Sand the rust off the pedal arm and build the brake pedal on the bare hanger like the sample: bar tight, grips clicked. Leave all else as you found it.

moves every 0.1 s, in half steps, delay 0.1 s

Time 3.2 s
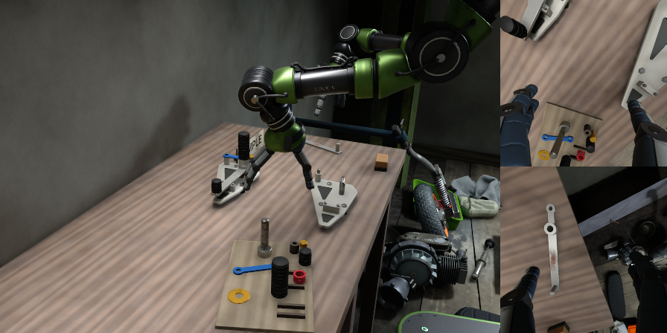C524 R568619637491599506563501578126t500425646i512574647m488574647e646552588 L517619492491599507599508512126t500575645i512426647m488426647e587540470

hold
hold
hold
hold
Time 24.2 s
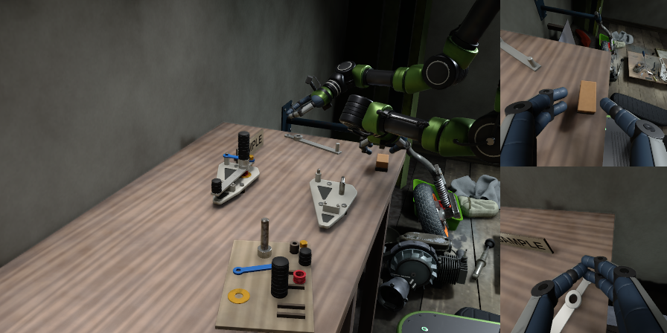C524 R537627640419558509511500599000t500497645i512505646m488505646e644576593 L596629569519569570596500473047t500533645i512468646m488468646e628582472

Rm500499500
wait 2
Rt500500499i500498500
hold
Rm500498499 Lt500504501i500496501m500496501
Rt500501500i500498499m500498499 Lt500516503i500485503m500485503
Rt500502500m500498499 Lt500527503i500470503m500472503
Lt500534500i500468500m500469500
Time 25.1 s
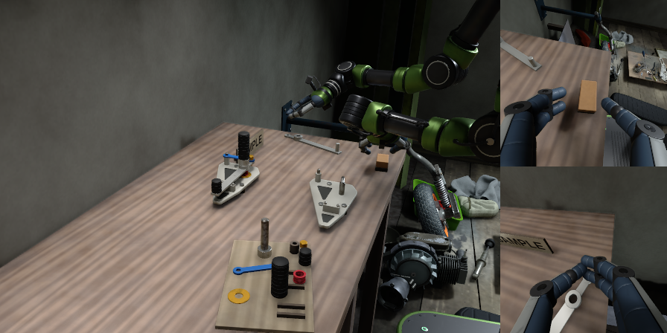C524 R537627640419558509511500599000t500496645i512505647m488505646e644576592 L596629569519569570596500473057t500538646i512464647m488464648e628582473

Li500472497m500472497
Rt500501500 Lt500517497
Rm500499500 Lm500491498
hold
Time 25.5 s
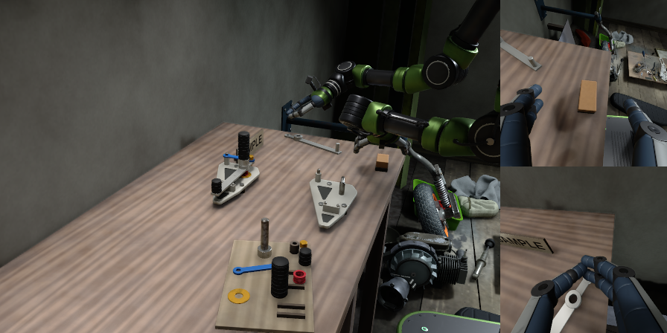C524 R537627640419558509511500599000t500497645i512505647m488505646e644576592 L596629569519569570596500473125t500571647i512429647m488429648e628582473

Rt500500499
Ri500499500 Li500499500
hold
Rt500502500i500498499m500498499
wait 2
Rt500501500
Rt500500499i500499500m500499500
hold
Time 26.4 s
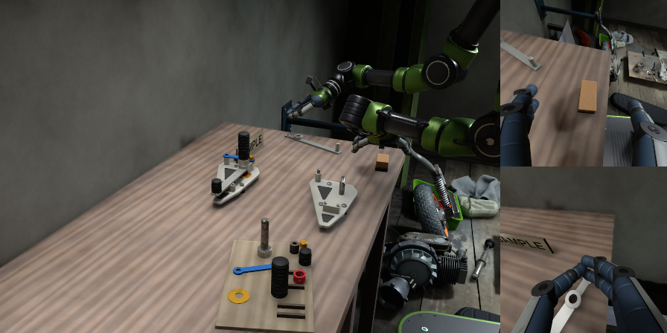C524 R537627640419558509511500599000t500496645i512505647m488505647e644576592 L596629569519569570596500473126t500575646i512426647m488426647e628582473

hold
Rt500501500i500498499m500498499
Rt500502500
hold
Rt500500499i500500499m500500499 L502492496t500493500i500507500m500507500
Rt500492500i500507500m500507500 L500478496500500502500t500488500i500512500m500512500
R502498498498502500500t500482500i500516500m500516500 L495466488502502508500t500489500i500511500m500511500
Rt500479501i500520500m500520500 L483458471501504520500t500490499i500511499m500510499
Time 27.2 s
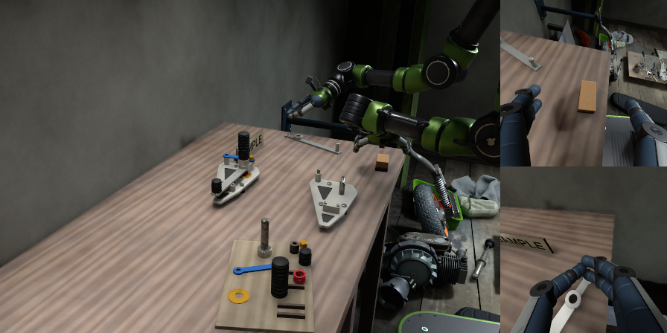C524 R537627640419558509511500599000t500495645i512506646m488506646e644576592 L596628569519569570596500473119t500569646i512433647m488433647e629582472

Rt500484500 L469462446502506534500t500489500i500511500m500511500
Rt500491500m500509500 L454472422501508550500t500489500i500511500m500511500
L441484403501510562500t500488500i500512500m500512500
L435492395500510570500t500489498i500512497m500511497
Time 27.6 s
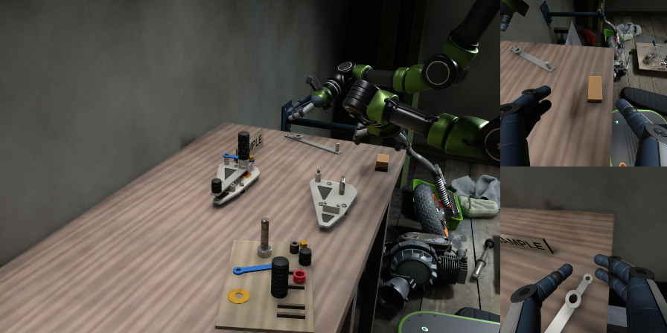C524 R537627640419558509512501599033t500474645i512525646m488525646e644577592 L591621561508571570594518470092t500555646i512446647m488446647e632583468

L431494390496512572500t500489494i500512493m500511493
L431494390492512570500t500488488i500513487m500512487
R500498498 L431494390489514568500t500487486i500512487m500512487
L431496390485514563500t500489490i500509491m500510491
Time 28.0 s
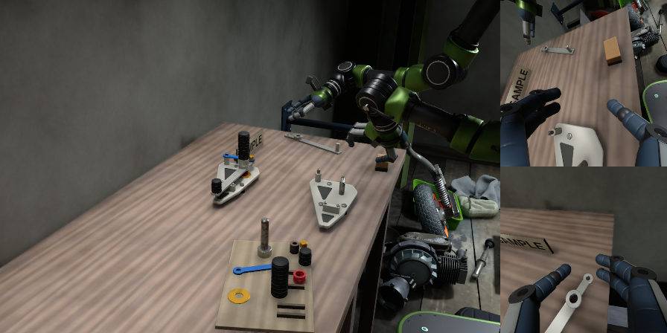C524 R537627640419558509512501599036t500473645i512526646m488526646e644576592 L576620540481569570572558463057t500538638i512465637m488464637e645583457

L429496390483516559500t500496499i500502499m500502499
L427494390479516553500t500501498i500499498m500499498
L427494390476518547500t500499498i500502499m500502499
L427494392472518543500i500502498
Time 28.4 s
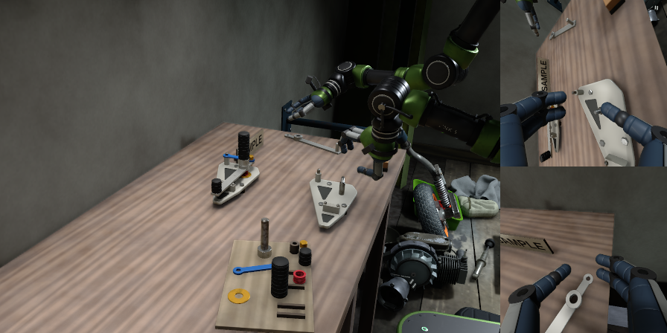C524 R537627640419558509512501599036t500473645i512526646m488526646e644576593 L565619523466566567548574452046t500532632i512469632m488469633e651583455

L427494392468520538500t500501500m500499500
L427494392466522534500t500492497i500507498m500506498
L427494390464522530500t500498500i500501500m500501500
L427496390465522528500m500501500
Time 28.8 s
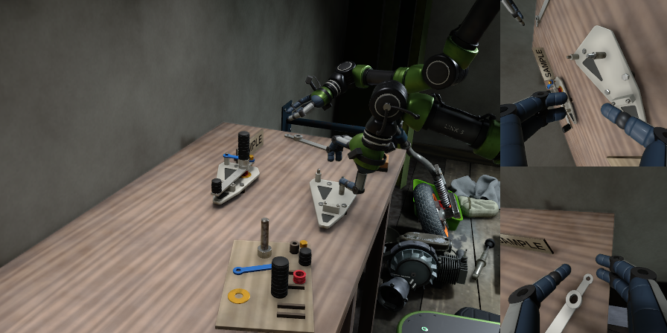C524 R537627640419558509512501599036t500473645i512526646m488526646e644576593 L551618504458568560522572434042t500530630i512472630m488471631e652583457

L425494392463524526500
L425494392461526522500
L425494392459526518500
L425494392459528512500
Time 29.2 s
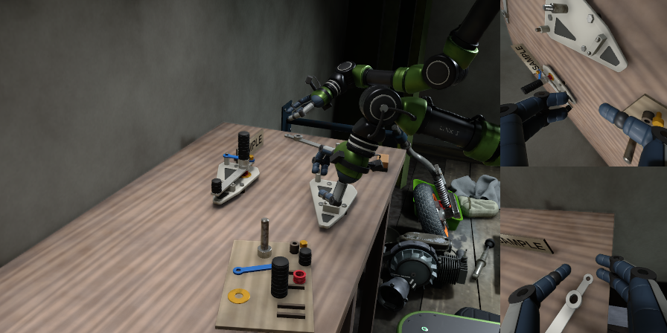C524 R537627640419558509512501599036t500473645i512526646m488526646e644576592 L538617485455573552500558418039t500529630i512473631m488472631e647583460

L425492392458528506500
L423492392456530500500
L423492392454532494500
L423492394455536488500
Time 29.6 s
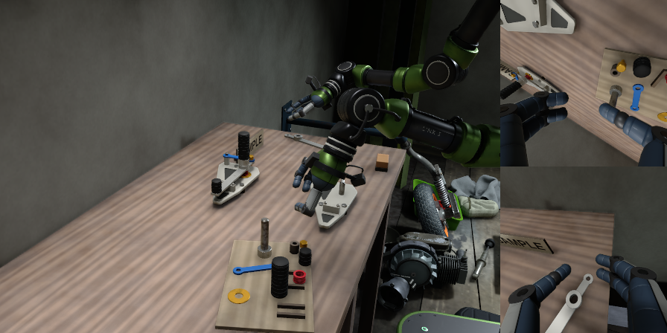C524 R537627640419558509512501599036t500473645i512526646m488526646e644576592 L524616465459582540482535408039t500529630i512472631m488472631e634583460

L423492394455538482500
L423492394455538476500
L423492394455538472500
L427498398459538470500
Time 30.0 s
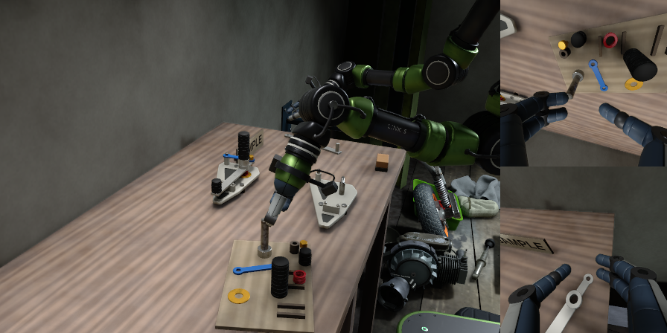C524 R537627640419558509512501599036t500473645i512526646m488526646e644577592 L511615446476594523463513408039t500529630i512472631m488472631e614580458

L435514409465536470500
L450540429473528477500
L466568452481518485500
L485590477490510492500
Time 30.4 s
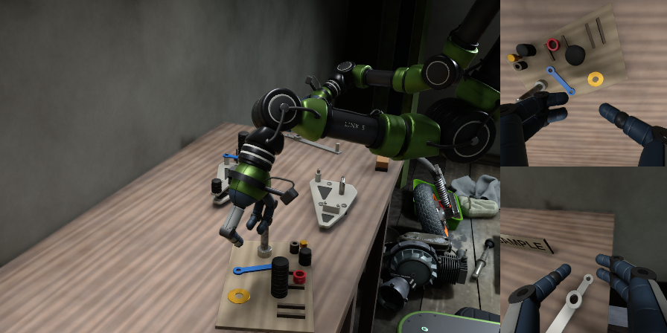C524 R537627640419558509512501599036t500473645i512526646m488526646e644577592 L498620428498600503443501418039t500529630i512472631m488472631e593571453

L496594492
L502576500
L504550502
L502524502
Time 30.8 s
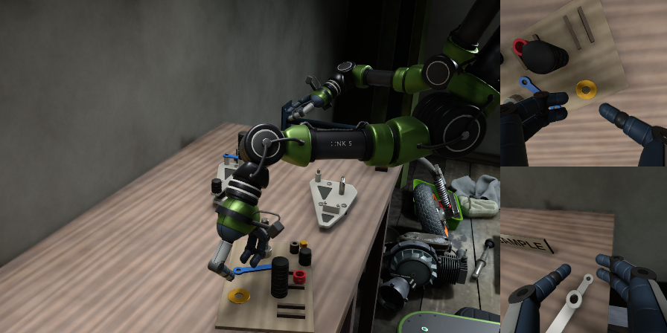C524 R537627640419558509512501599036t500473645i512526646m488526646e644577592 L496634426501600500441501419039t500529630i512472631m488472631e591570453

hold
L502500500
hold
hold
hold
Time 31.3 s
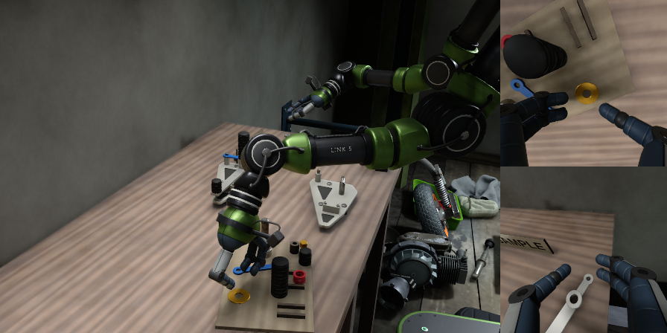C524 R537627640419558509512501599036t500473645i512526646m488526646e644577592 L496637426501600500441500419039t500529630i512472631m488472631e591570453

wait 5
L502510498
L500524494500500502500
L500536494
L500540496
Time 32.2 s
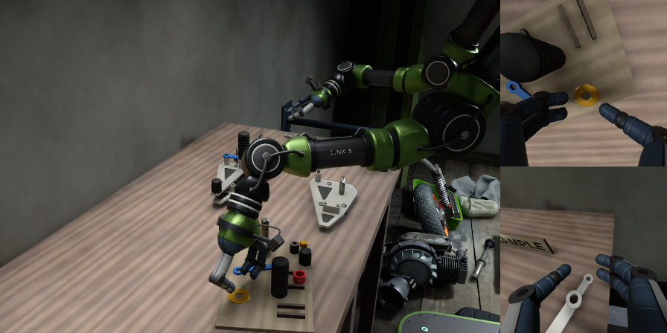C524 R537627640419558509512501599036t500473645i512526646m488526646e644577592 L496640426500600500441500419039t500529630i512472631m488472631e591569453

L502532498
L502522498
L502510500
L502504500
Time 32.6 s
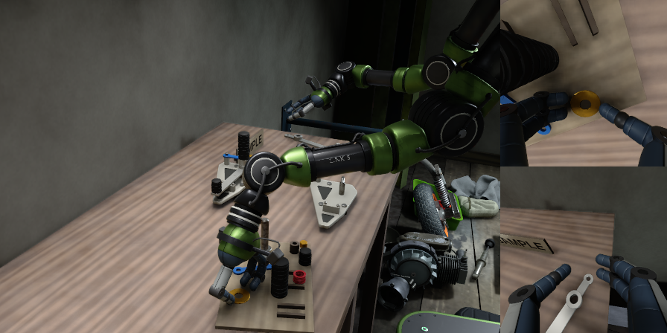C524 R537627640419558509512501599036t500473645i512526646m488526646e644577592 L496645425500600500441500419039t500528629i512472631m488472631e590569453

Lt500501500
hold
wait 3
Lt500496501i500505500m500505500
hold
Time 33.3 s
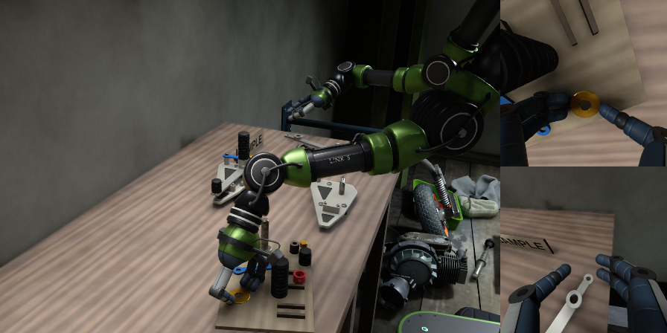C524 R537627640419558509512501599036t500473645i512526646m488526646e644577592 L496645425500600500441500419038t500528629i512473631m488473631e590569453

Lt500496501i500505500m500505500
Lt500495500i500505500m500505500
Lt500495500i500505500m500505500
Lt500495500i500499500m500505500
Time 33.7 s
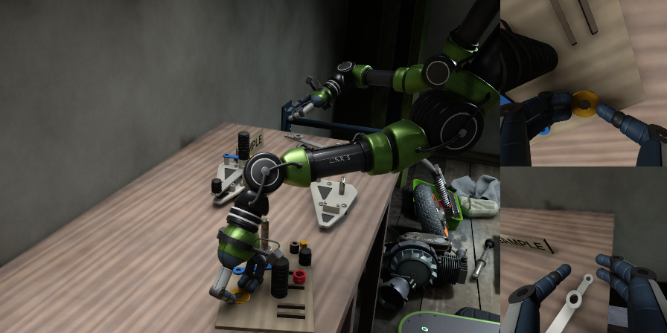C524 R537627640419558509512501599036t500473645i512526646m488526646e644577592 L496645425500600500441500419029t500524629i512477631m488478631e590569453

Lt500499499i500501499m500501499
Lt500497498i500503498m500503498
Lt500495497i500505498m500505497
Lt500494497
L504494500
L504480500
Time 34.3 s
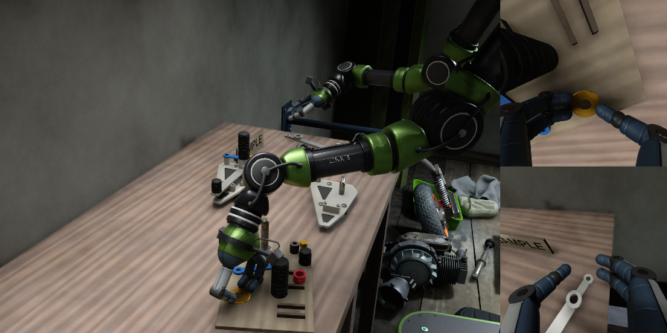C524 R537627640419558509512501599036t500473645i512526646m488526646e644577592 L496645425500600500441500419029t500524629i512477631m488478631e590569453

L502452500t500494498
L500422498
L502396500
L504382502
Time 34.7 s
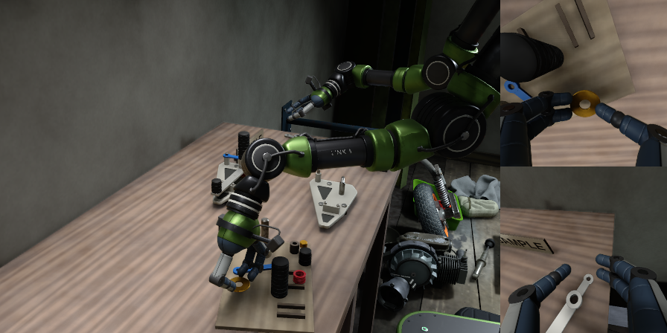C524 R537627640419558509512501599036t500473645i512526646m488526646e644577592 L496634425500600500441500419029t500524629i512477631m488478631e592570453

L511388515
L523406529500504498500
L537438554500506498500
L552468579500508500500
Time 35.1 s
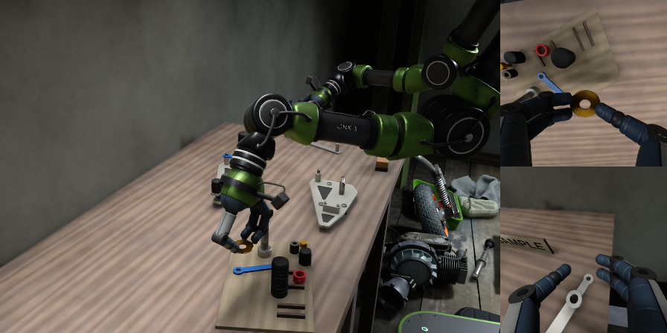C524 R537627640419558509512501599036t500473645i512526646m488526646e644577592 L498617429500600500440500420029t500524629i512477631m488478631e594571454

L565492595500508500500
L571504604500508500500
L573508606500510498500
L571510606502510498500
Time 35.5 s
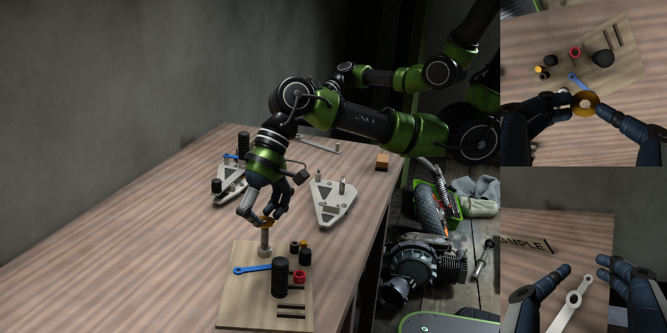C524 R537627640419558509512501599036t500473645i512526646m488526646e644577592 L509616445499600499436499423029t500524629i512477631m488478631e604576459

L571512606502510498500
L573512606502510500500
L573510606500510500500
L573510606500510500500
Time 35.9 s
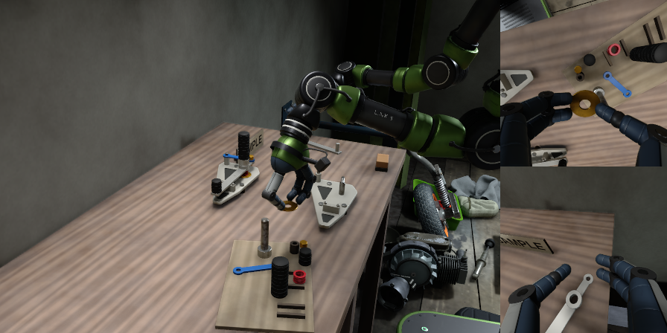C524 R537627640419558509512501599036t500473645i512526646m488526646e644577592 L524618467500600500431499428029t500524629i512477631m488478631e619581464

L571510606502510498500
L571512606502510498500
L571510606502510498500
L571510606500508500500
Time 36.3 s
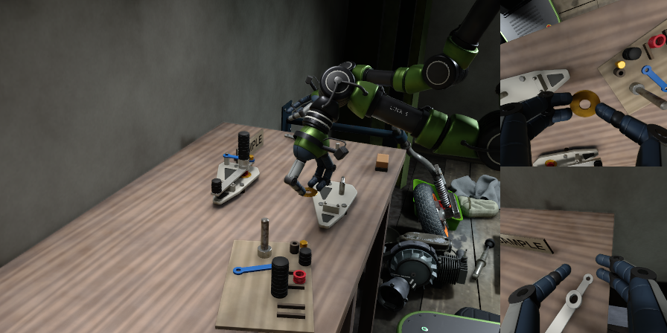C524 R537627640419558509512501599036t500473645i512526646m488526646e644577592 L535620484500600499427500432029t500524629i512477631m488478631e626582465

L571510606502508500500
L573510606502510500500
L573510606502510498500
L571510606500510498500
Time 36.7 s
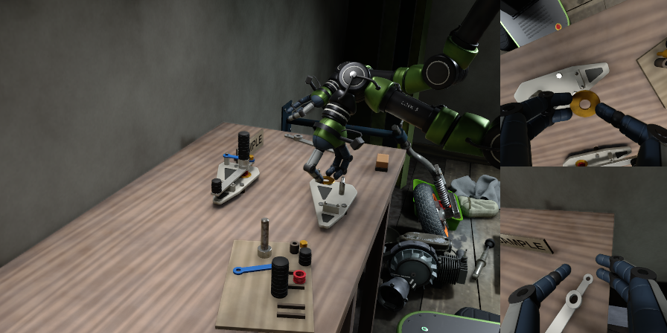C524 R537627640419558509512501599036t500473645i512526646m488526646e644577592 L549622506499600500423499437029t500524629i512477631m488478631e632583467

L565512597500508498500
L556512583502508500500
L541516560502506500500
L526524535
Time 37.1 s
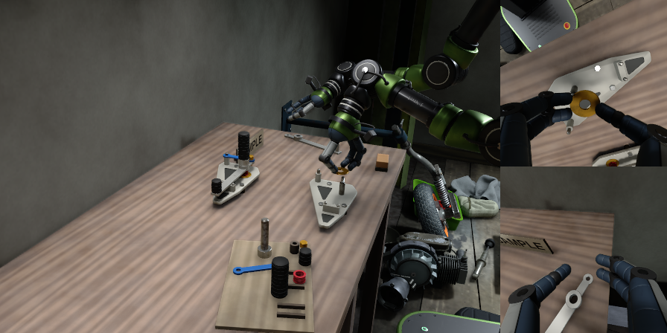C524 R537627640419558509512501599036t500473645i512526646m488526646e644576592 L559624520499600499420499440029t500524629i512477631m488478631e632583469

L513524515502502498500
hold
hold
L500500498
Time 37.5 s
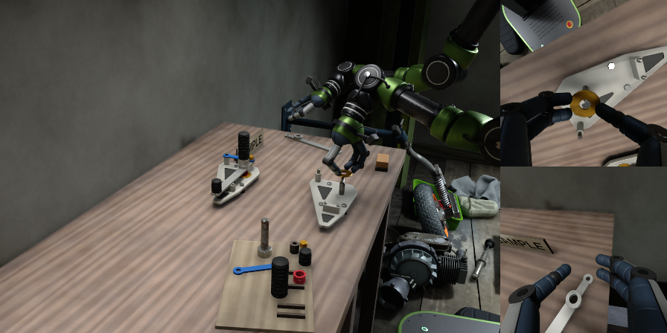C524 R537627640419558509512501599036t500473645i512526646m488526646e644576592 L561628523500600500419500441029t500524629i512477631m488478631e632583469

hold
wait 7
L500508496
L500516496
L502524496
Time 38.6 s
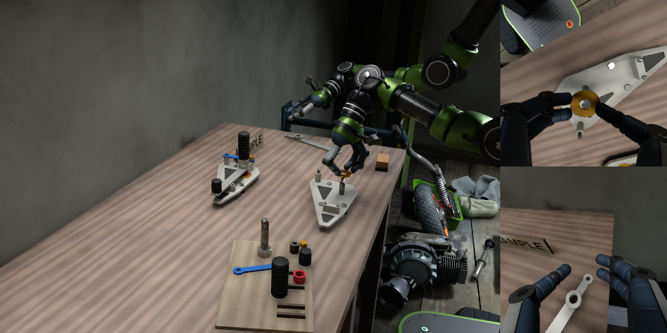C524 R537627640419558509512501599036t500473645i512526646m488526646e644576592 L561628523500600500419500441029t500524629i512477631m488478631e632583469

L502526496
L502530496
L502532498
L502534498
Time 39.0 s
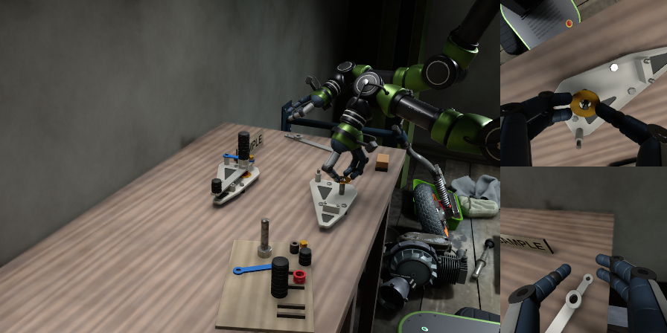C524 R537627640419558509512501599036t500473645i512526646m488526646e644576592 L561633523500600500419500441029t500524629i512477631m488478631e633583469

L500534498
L500530498
L500526498
L502518498
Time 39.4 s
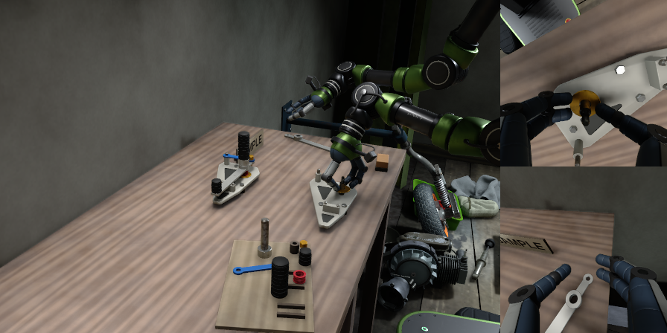C524 R537627640419558509512501599036t500473645i512526646m488526646e644576592 L561639523500600500419500441029t500524629i512478631m488478631e633583469

L502514498
hold
hold
hold
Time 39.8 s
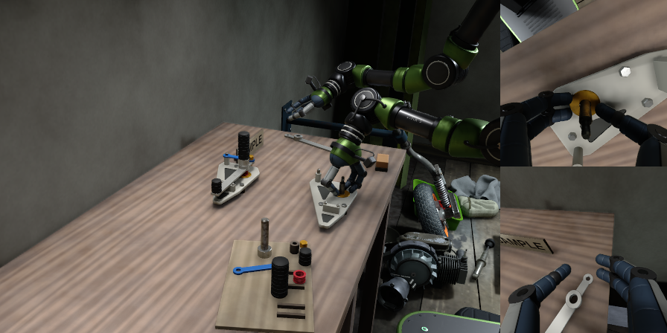C524 R537627640419558509512501599036t500473645i512526646m488526646e644576592 L561642523500600500419500441029t500524629i512478631m488478631e633583469

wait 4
Lt500497499i500502500m500503499
L502496498t500499500i500501500m500501500
L502482498t500502500i500498500m500498500
L500464498t500503500i500497500m500497500
L500438496500496502500t500505500i500495500m500494500
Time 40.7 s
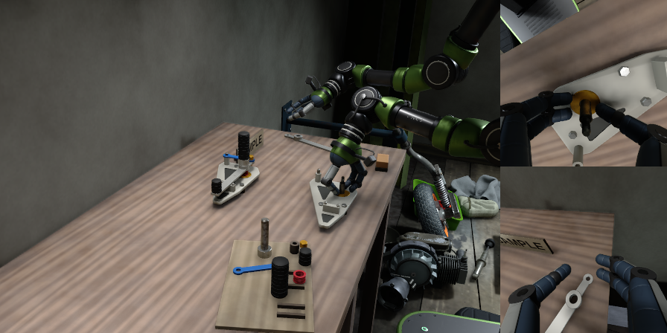C524 R537627640419558509512501599036t500473645i512526646m488526646e644576592 L561640523500600500419500441030t500524629i512477631m488478631e633583469

L500420492500490504500t500505500i500495500m500494500
L497422484503474510500
L493440474505458516500
L490468461511438523500
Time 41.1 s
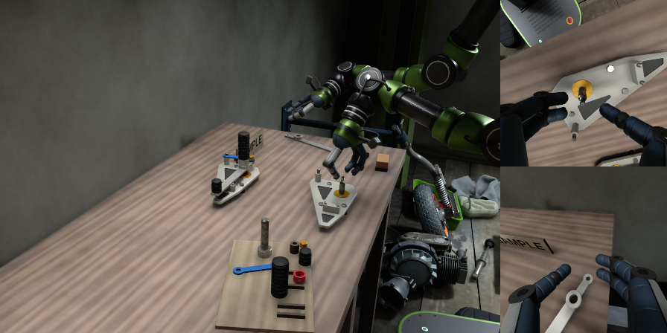C524 R537627640419558509512501599036t500473645i512526646m488526646e644576592 L560627521495600501428497431041t500530629i512472631m488472631e633583468

L486488453515422529500
L485500447520412531500
L483504445526410531500
L483506445533410530500
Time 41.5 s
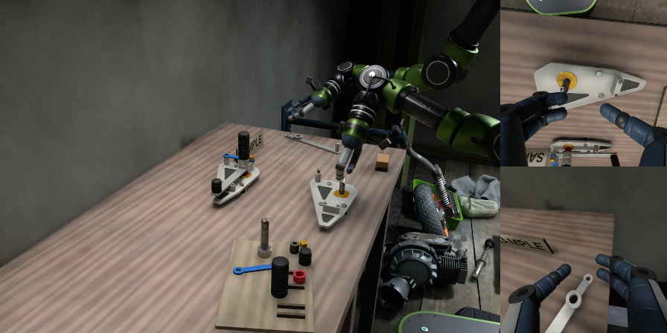C524 R537627640419558509512501599036t500473645i512526646m488526646e644576592 L557625513475597506471498404042t500530629i512471631m488471631e636583465

L483508445537410528500
L481508445541412524500
L483508443543412520500
L481506443547414518500
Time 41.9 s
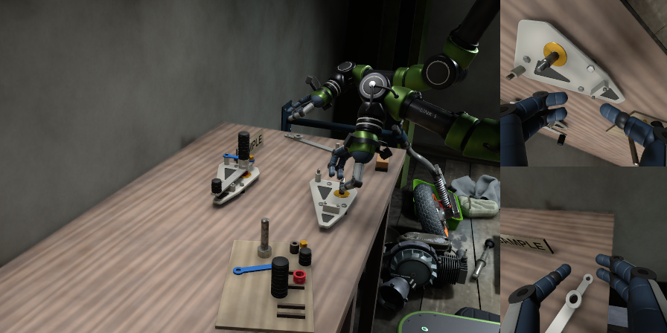C524 R537627640419558509512501599036t500473645i512526646m488526646e644576592 L553627503456589510524522405042t500530629i512471631m488471631e640583460

L481506443551414515500
L481506443554416511500
L481506443556416505500
L479506443558418501500
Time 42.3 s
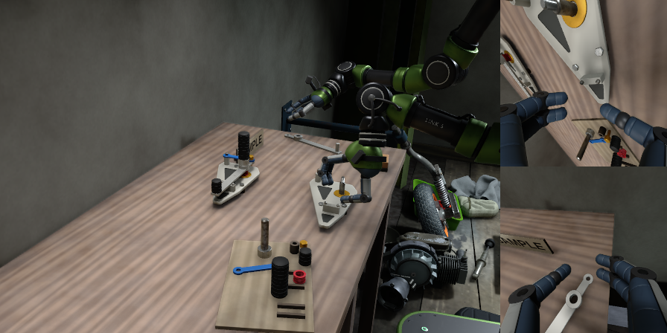C524 R537627640419558509512501599036t500473645i512526646m488526646e644576592 L549628493445583511564550442042t500530629i512471631m488471631e645583458

L479506443558418499500
L479506443558420495500
L479506443558420493500
L479506443561420491500
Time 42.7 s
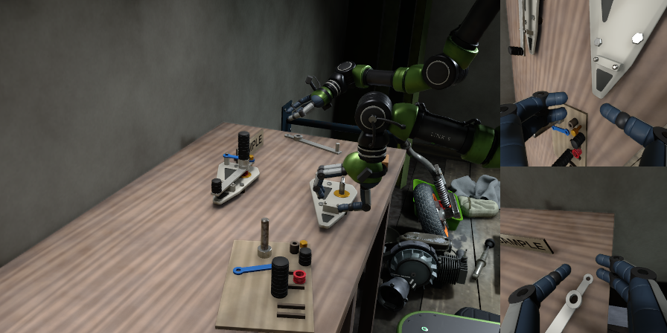C524 R537627640419558509512501599036t500473645i512526646m488526646e644576592 L545629485441580512580560492042t500530629i512471631m488471631e647583458

L479508443561420489500
L479506443559420487500
L477506443557420485500
L477506443557420483500
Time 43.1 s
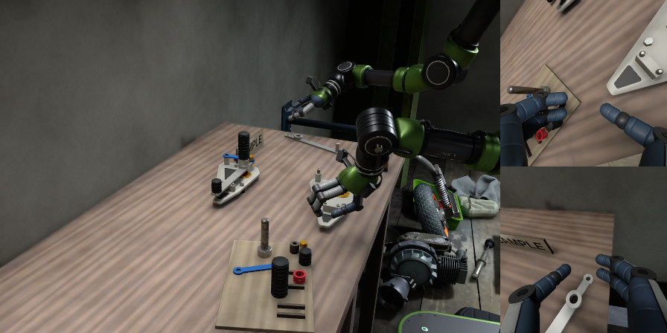C524 R537627640419558509512501599036t500473645i512526646m488526646e644576592 L540631473442581511570542558042t500530629i512471631m488471631e647583461

L477504445555418481500
L477504445553418477500
L479504445549418474500
L479506445545416472500
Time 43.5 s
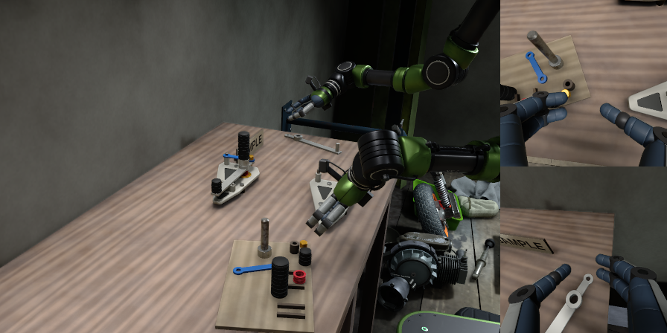C524 R537627640419558509512501599036t500473645i512526646m488526646e644576592 L537632465447584511539513591042t500530629i512471631m488471631e644583461

L477504445542414470500
L477506445538414468500
L477504447534412466500
L479504447528412463500
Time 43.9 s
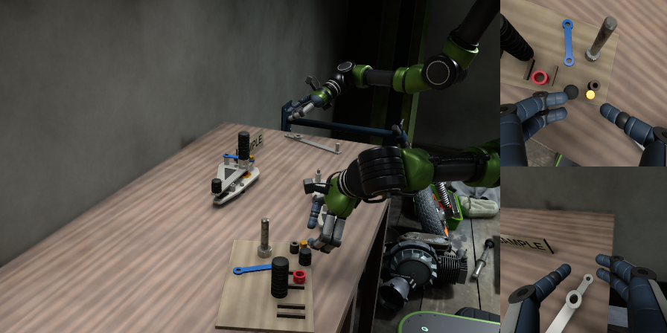C524 R537627640419558509512501599036t500473645i512526646m488526646e644576592 L532633455459591508486485598042t500530629i512471631m488471631e640583461

L479504449524410461500
L479504449518410461500
L476504451512410463500
L476504453508414464500
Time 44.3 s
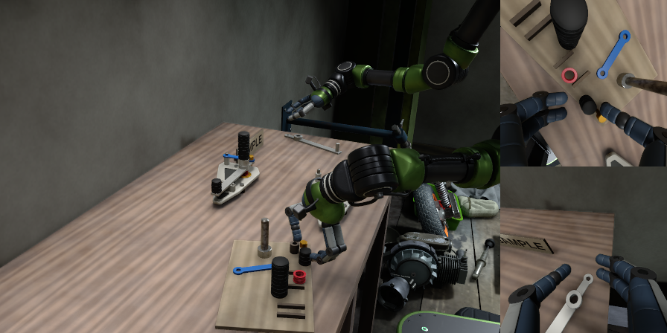C524 R537627640419558509512501599036t500473645i512526646m488526646e644576592 L528634444482598503428485568042t500530629i512471631m488471631e632583458

L480504457504420468500
L484502465501436476500
L489500477499454484500
L497500488499476490500
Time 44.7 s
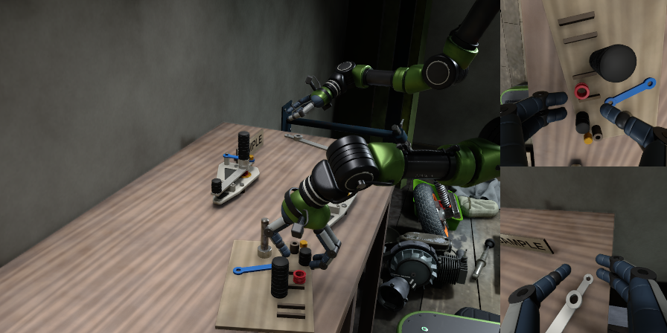C524 R537627640419558509512501599036t500473645i512526646m488526646e644577592 L525635438498600501405498532042t500530629i512471631m488471631e626582456

L500498494498490496500
hold
L502498500
hold
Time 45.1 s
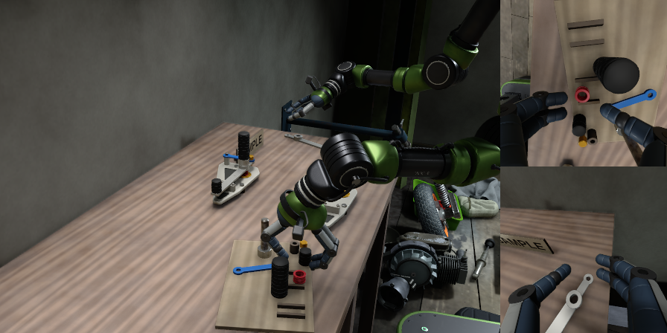C524 R537627640419558509512501599036t500473645i512526646m488526646e644577592 L525635437500600500404500528042t500530629i512471631m488471631e625582456

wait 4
L504500500
hold
hold
hold
L502512500t500495500i500505500m500506500
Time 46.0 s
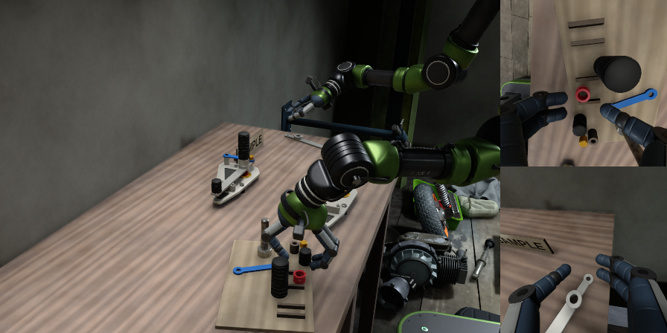C524 R537627640419558509512501599036t500473645i512526646m488526646e644577592 L525635437500600500404500528042t500530629i512471631m488471631e625582456

L504526498
L504536498t500495500i500505500
L504538498t500496499i500503499m500503499
L502532500t500499500i500501500m500501500
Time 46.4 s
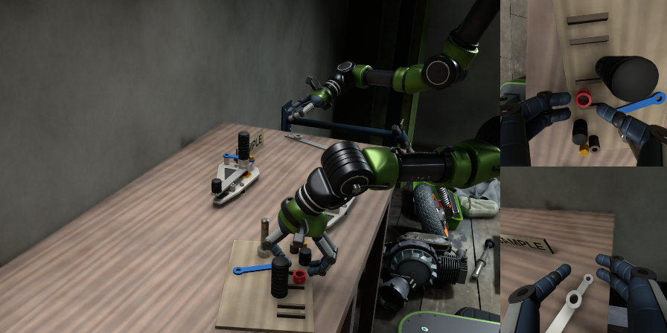C524 R537627640419558509512501599036t500473645i512526646m488526646e644577592 L525641437500600500404500528031t500524629i512477631m488477631e625582456

L502524500
hold
hold
hold
